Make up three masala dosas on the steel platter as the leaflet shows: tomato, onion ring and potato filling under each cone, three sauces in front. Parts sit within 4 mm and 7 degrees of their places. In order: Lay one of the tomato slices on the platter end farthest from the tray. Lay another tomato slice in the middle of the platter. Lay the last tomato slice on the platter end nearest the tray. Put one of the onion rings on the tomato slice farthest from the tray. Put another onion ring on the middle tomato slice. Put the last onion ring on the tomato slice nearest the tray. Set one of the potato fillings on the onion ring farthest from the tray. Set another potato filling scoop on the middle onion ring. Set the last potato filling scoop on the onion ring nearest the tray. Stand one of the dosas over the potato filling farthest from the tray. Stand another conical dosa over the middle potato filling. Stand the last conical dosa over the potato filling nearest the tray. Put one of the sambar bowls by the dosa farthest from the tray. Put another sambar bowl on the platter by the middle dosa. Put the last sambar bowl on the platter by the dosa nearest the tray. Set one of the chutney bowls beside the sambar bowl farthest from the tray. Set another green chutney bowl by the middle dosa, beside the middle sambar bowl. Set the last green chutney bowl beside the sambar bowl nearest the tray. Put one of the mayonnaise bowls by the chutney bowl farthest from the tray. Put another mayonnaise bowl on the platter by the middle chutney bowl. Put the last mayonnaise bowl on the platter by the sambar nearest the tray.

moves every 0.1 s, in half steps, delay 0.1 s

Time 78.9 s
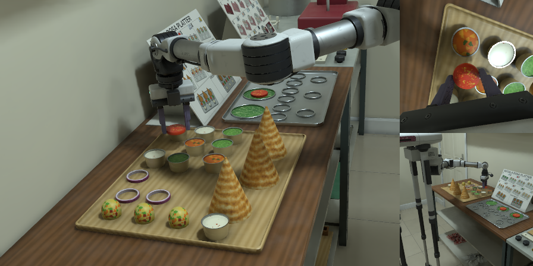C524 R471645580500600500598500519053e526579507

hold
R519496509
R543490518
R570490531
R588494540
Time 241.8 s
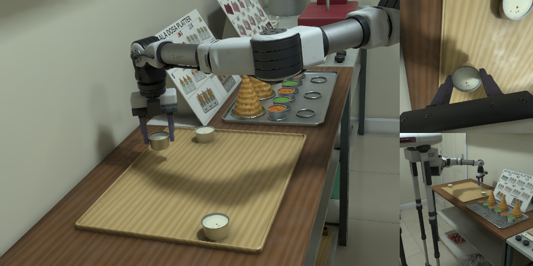C524 R461642560500600500600500505054e529576500

hold
hold
R521496514
R543492531
R570486550
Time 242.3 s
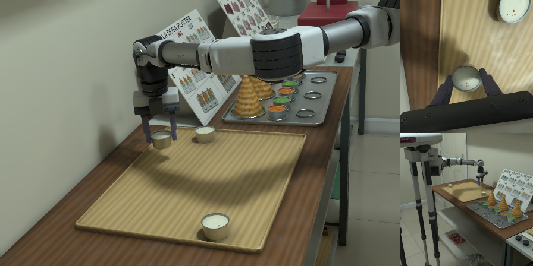C524 R466642563500600500600500505054e530575499

R585484560
R594482568
R594482570
R593482572
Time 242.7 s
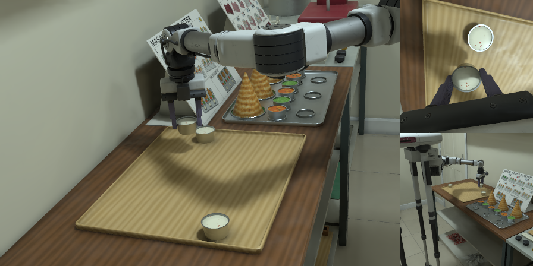C524 R484639576500600500600500505054e530572498

R593484572
R593484572
R591484573
R590482575502500499500
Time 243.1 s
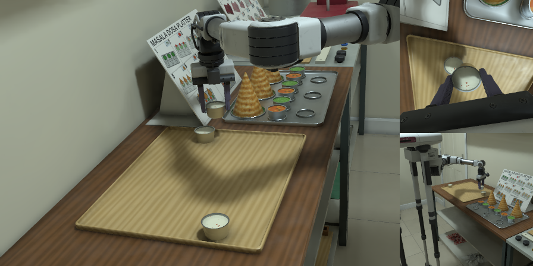C524 R504635591500600499600500505054e527570504

R590484577e476500551
R588484578
R587484578
R585482579
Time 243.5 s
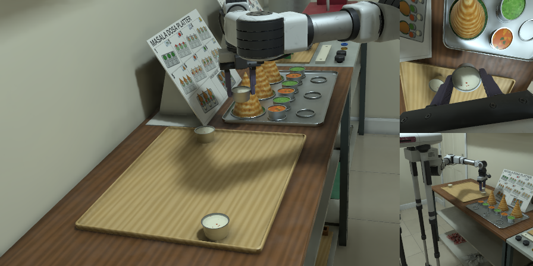C524 R522632607500600500600500505054e522569516

R583484581
R582486584
R580490584
R579500587
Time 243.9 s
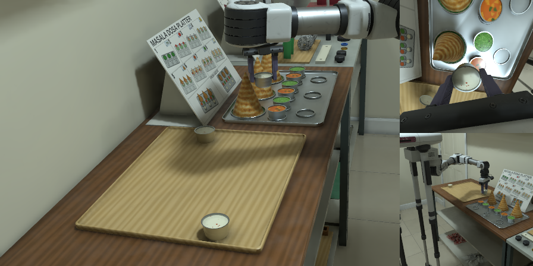C524 R540629624500600499600500505054e518566536

R579512587
R577520587
R575522588
R573520589e520518613
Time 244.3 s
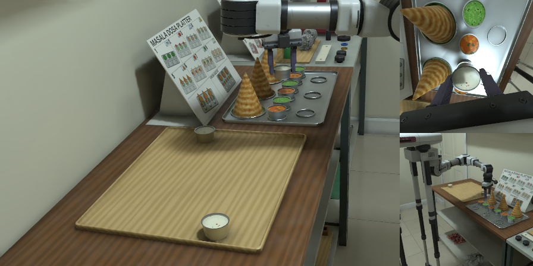C524 R556633642500600499600500506054e518568560

R572520591e526522611
R570520592
R570520592
R568522592
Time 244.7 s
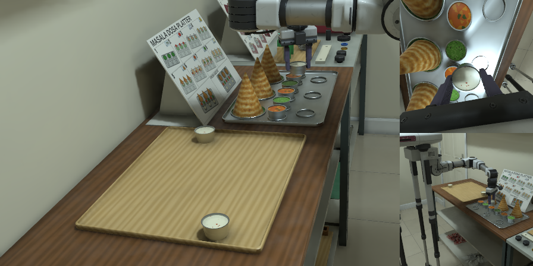C524 R571637661500600499600500505054e525571583

R566520595
R563520592
R559520584
R548530569
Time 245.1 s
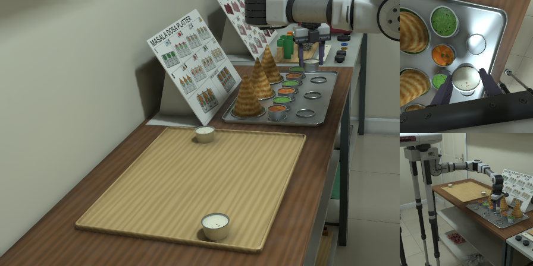C524 R584641680500600500600500505054e537574603

R537540552
R520548532
R510548518
R502540508
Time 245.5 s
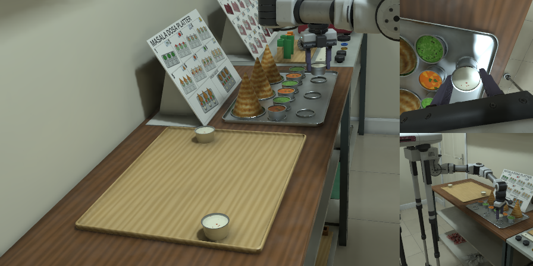C524 R590650688500600500600500506054e545579611

R501530502500500500500
R499516498
hold
hold
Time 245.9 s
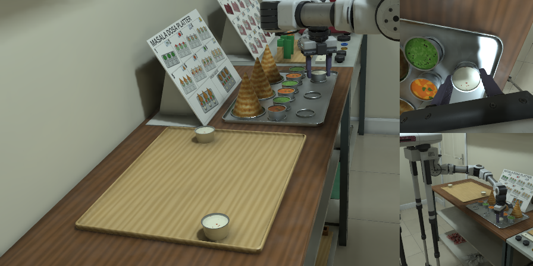C524 R590654688500600500600500506054e545581611

hold
R498500501500500500512
hold
hold
hold
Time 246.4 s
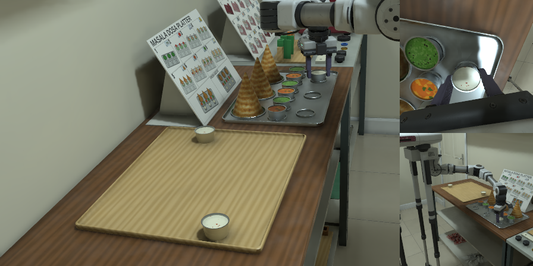C524 R590654688500600500600500506054e545581611

hold
hold
hold
hold
R499474498
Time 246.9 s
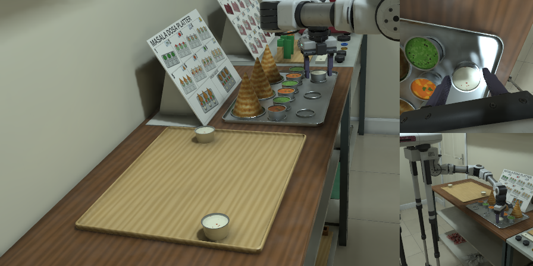C524 R590654688500600500600500506066e545581611

R498448492
R486432467
R476438434
R464460410
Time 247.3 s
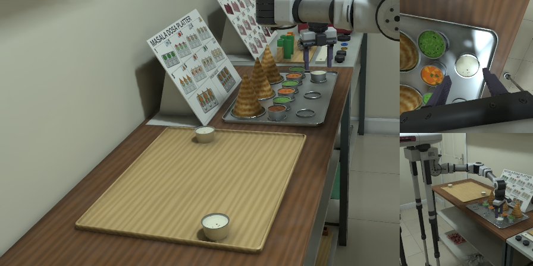C524 R587643682499600500600500506066e539575605

R458486396
R454502391499500498500
R452504391
R448504392
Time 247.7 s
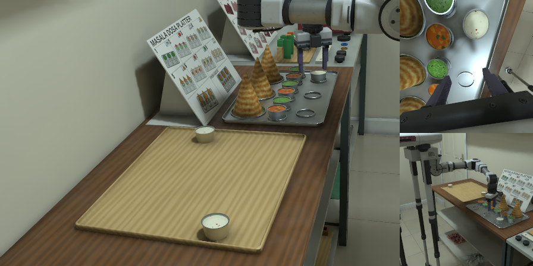C524 R578641660500600500600500506066e526572585

R445504394
R441504397
R436504400e473502383
R431504404
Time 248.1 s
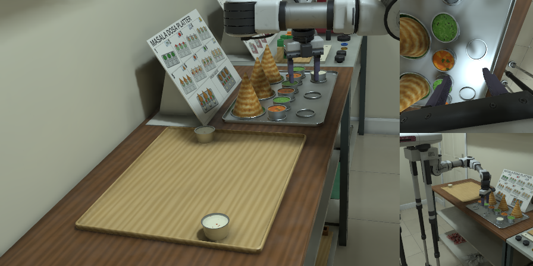C524 R565642638500600500600500506066e518571561

R426504408
R421502411
R416504417
R412504422499500502500
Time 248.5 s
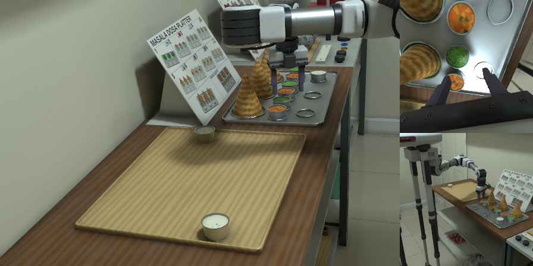C524 R549642620501600500600499506066e517570535

R407502428
R404502433
R400504439
R397504444
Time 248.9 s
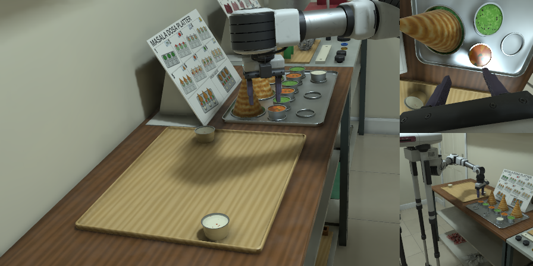C524 R529643606500600500600500505066e522568516

R396502446
R394502449
R393504451
R397508456
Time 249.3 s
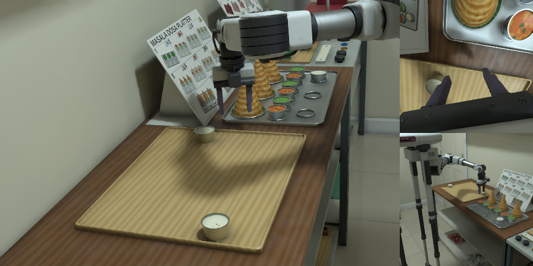C524 R507644595500600500600500506066e525568507

R405510462
R427512472
R451512482
R474508491
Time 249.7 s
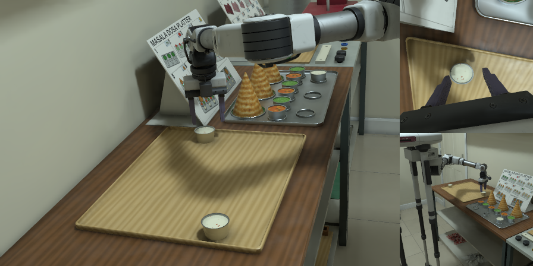C524 R491646589500600500600500506066e526570506

Re500506500
hold
hold
R500516500500500500497
